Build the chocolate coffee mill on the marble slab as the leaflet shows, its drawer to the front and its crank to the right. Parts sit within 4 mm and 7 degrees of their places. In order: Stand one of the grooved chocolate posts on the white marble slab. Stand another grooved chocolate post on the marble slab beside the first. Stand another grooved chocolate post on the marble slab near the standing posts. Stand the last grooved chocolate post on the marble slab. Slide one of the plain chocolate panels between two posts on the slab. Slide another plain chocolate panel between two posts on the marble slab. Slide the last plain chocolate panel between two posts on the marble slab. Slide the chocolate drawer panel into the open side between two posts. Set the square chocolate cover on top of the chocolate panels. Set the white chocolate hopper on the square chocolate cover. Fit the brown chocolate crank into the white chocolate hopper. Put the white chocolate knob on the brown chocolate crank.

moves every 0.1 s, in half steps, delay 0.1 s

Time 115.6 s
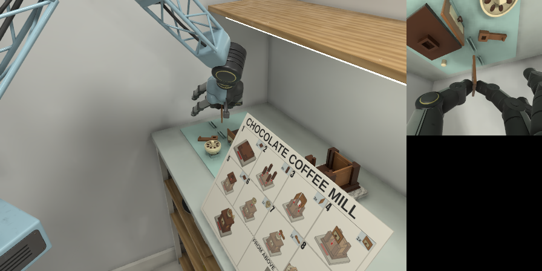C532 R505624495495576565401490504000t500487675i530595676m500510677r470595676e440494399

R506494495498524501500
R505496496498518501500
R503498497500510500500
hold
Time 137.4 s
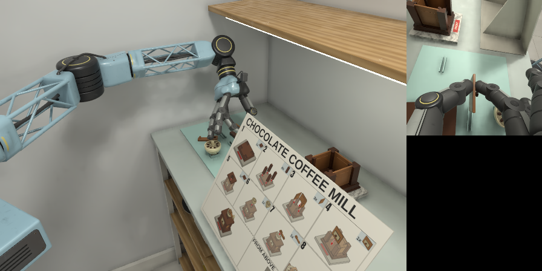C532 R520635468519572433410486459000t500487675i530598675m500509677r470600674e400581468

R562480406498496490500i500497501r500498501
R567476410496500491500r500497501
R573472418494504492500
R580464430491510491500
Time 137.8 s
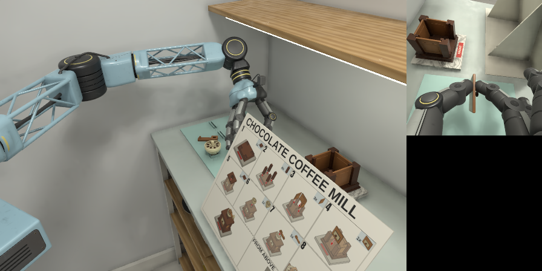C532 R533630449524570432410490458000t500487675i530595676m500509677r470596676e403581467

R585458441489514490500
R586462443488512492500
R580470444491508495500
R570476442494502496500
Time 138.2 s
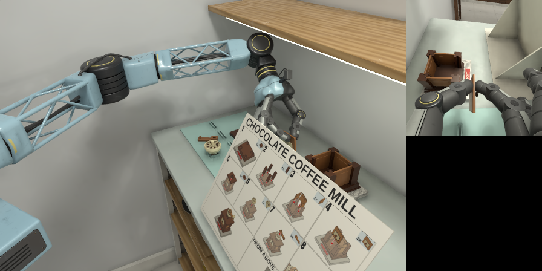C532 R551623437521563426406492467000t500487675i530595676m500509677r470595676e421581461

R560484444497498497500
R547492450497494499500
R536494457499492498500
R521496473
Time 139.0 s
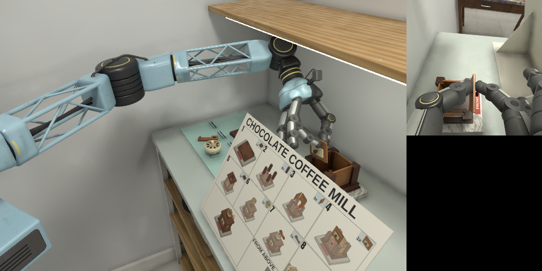C532 R564619423524561425407493464000t500487675i530595676m500509677r470595676e433581454

hold
R504504498502502504500
R507508497505502506500
R510510493506502508500
R509510496506504508500
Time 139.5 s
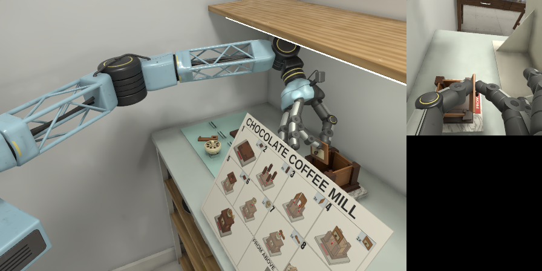C532 R565621423522563426407491465000t500487675i530595676m500509677r470595676e435580453

R509512496506504508500
R507512497505502506500
R503506497
R500502500
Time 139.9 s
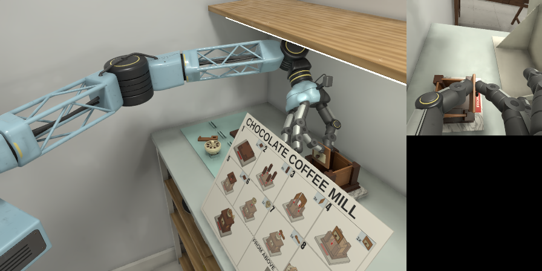C532 R567623422517567428407487466000t500487675i530595676m500509677r470595676e441579449

hold
hold
R499502498502500499500
R501504497
R501508497502500499500
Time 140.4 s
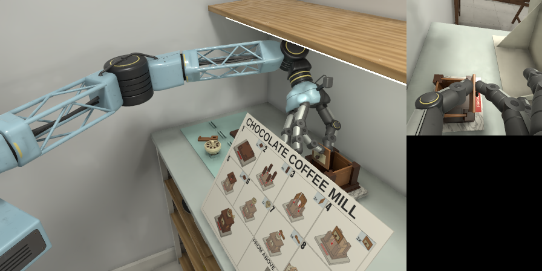C532 R567624422517567428407488466000t500487675i530595676m500509677r470595676e441579449

R501512497503500501500
R499514498503500503500
R501512497
R500508500503500501500
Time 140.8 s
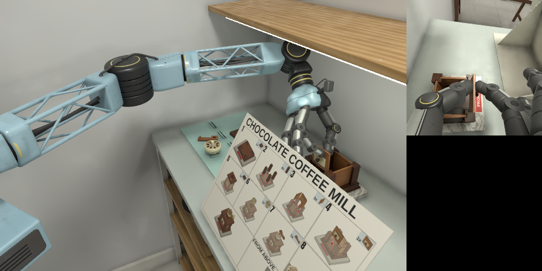C532 R567626421516569429407487466000t500487675i530595676m500509677r470595676e441579449

hold
hold
hold
R501510497503498501500
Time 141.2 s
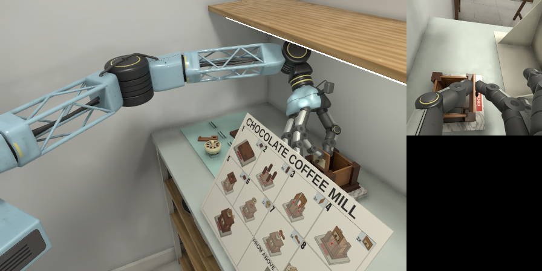C532 R567627421516569430407488466000t500487675i530595676m500509677r470595676e441579449

R503522497
R501532497503498501500
R502538499503500501500
R500538500503500501500
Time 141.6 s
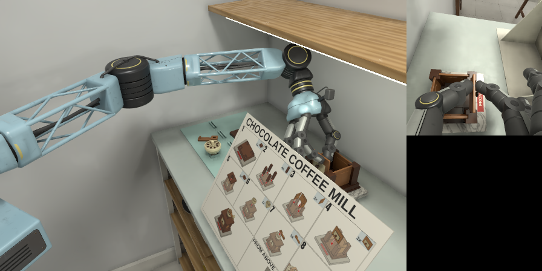C532 R567633421516571432407488465000t500487675i530595676m500509677r470595676e441581449

R502538499
R500530500
R499520498
R499508498
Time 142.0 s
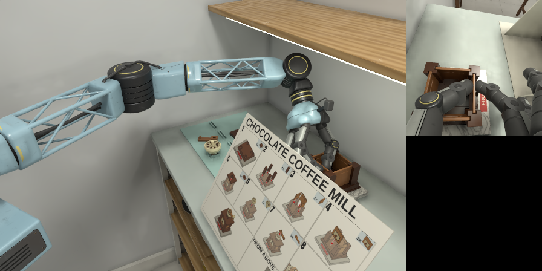C532 R567639421516571432407487465000t500487675i530595676m500509677r470595676e442584449

hold
R500502500
hold
Rt500508497m500488495
Rt500503499m500496498
Rt500499500m500501500
hold
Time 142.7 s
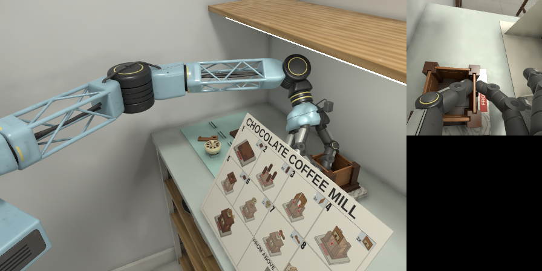C532 R567639421516571432407488465001t500487675i530595676m500511678r470595676e441584449

Rt500499500
Rt500499500m500500499
Rt500497500m500502500
Rt500493500i500510495m500507500r500510495
Ri500517491r500519489
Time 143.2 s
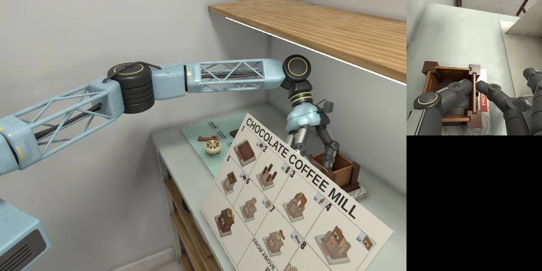C532 R567640421516572432407488465008t500483675i530597675m500514678r470597675e441584449

Rt500496500i500517490r500520488
Rt500499500i500516489r500518488
Ri500514490r500511492
Ri500510492r500507494
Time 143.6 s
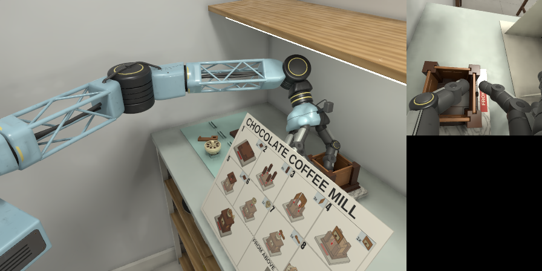C532 R567640421516572432407488465016t500479675i530616664m500518678r470619662e441584449

hold
Ri500503498
R500496500r500502499
R498480501497500499500
R497464503495500498500t500497500m500503500
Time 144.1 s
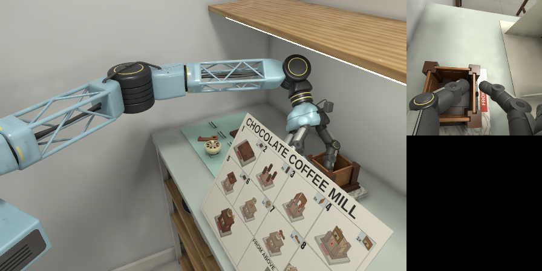C532 R567640421516572432407487465016t500479675i530624657m500519678r470625657e441584449

R491456515494500496500t500494500m500506500
R484460527495498494500t500491500m500509500
R468472550499498487500t500489500m500511500r500502498
R453484570501500484500t500489500m500511500
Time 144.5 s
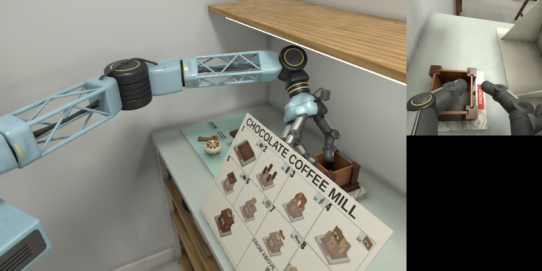C532 R566632424519569430407489465026t500474675i530625657m500524678r470623659e438582451

R443492583503500483500
R444494585503500483500
R444494585502500481500
R444494585502500481500
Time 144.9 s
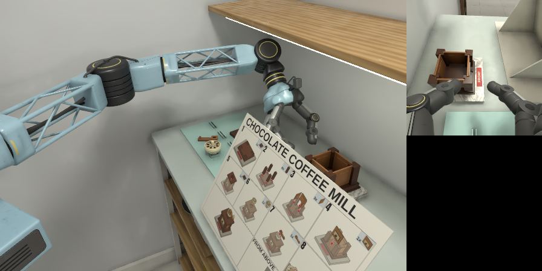C532 R555629440527567431407501464047t500464675i530625657m500534678r470623659e423583459

R444496585503500483500
R447494581504500485500
R457496566503500488500
R469498547502500490500
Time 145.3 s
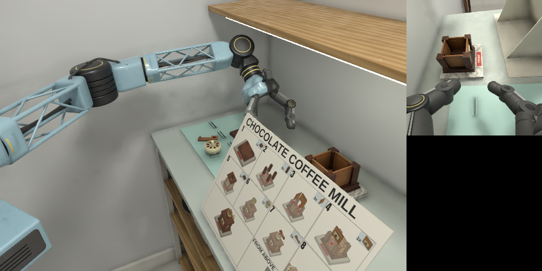C532 R544628458536565433408514464048t500463675i530625657m500535678r470623659e409585465

R485498525
hold
hold
hold
